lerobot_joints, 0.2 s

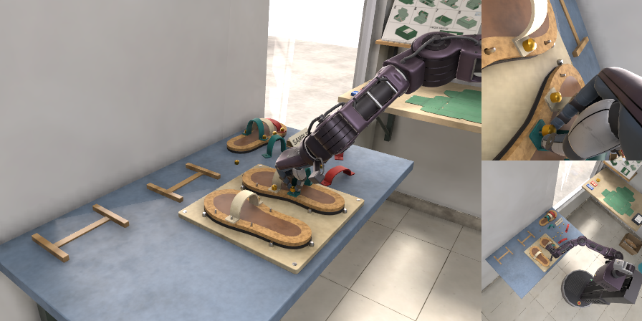R joints 87 0 -119 65 55 -72 78, 606 -4 51, -1 -38 -93, 100 -6 1, 2, tips 13 27 105, 13 48 106, 5 37 58, -8 34 51, -18 34 46. Torso joints 716. Base. Camera 339 784 513, 41 -80 -44, -89 -46 2
{"j1.pos": 87.0, "j2.pos": 0.2, "j3.pos": -119.4, "j4.pos": 64.8, "j5.pos": 54.6, "j6.pos": -71.7, "j7.pos": 77.8, "grip.pos": 3, "thumb_x.pos": 13.3, "thumb_y.pos": 27.3, "thumb_z.pos": 105.1, "index_x.pos": 13.3, "index_y.pos": 47.5, "index_z.pos": 106.2, "middle_x.pos": 4.9, "middle_y.pos": 37.2, "middle_z.pos": 57.9, "ring_x.pos": -7.9, "ring_y.pos": 34.2, "ring_z.pos": 50.7, "little_x.pos": -17.9, "little_y.pos": 33.7, "little_z.pos": 46.5, "t1.pos": 716.4, "forward.pos": 0.0, "left.pos": 0.0, "turn_left.pos": 0.0}

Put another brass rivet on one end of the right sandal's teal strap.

{"j1.pos": 86.3, "j2.pos": 0.1, "j3.pos": -119.6, "j4.pos": 64.3, "j5.pos": 54.1, "j6.pos": -71.3, "j7.pos": 77.9, "grip.pos": 0, "thumb_x.pos": 12.9, "thumb_y.pos": 33.2, "thumb_z.pos": 103.3, "index_x.pos": 14.1, "index_y.pos": 40.3, "index_z.pos": 103.9, "middle_x.pos": 4.9, "middle_y.pos": 37.2, "middle_z.pos": 57.8, "ring_x.pos": -8.0, "ring_y.pos": 34.3, "ring_z.pos": 51.3, "little_x.pos": -17.8, "little_y.pos": 33.7, "little_z.pos": 46.5, "t1.pos": 716.4, "forward.pos": 0.0, "left.pos": 0.1, "turn_left.pos": 0.0}
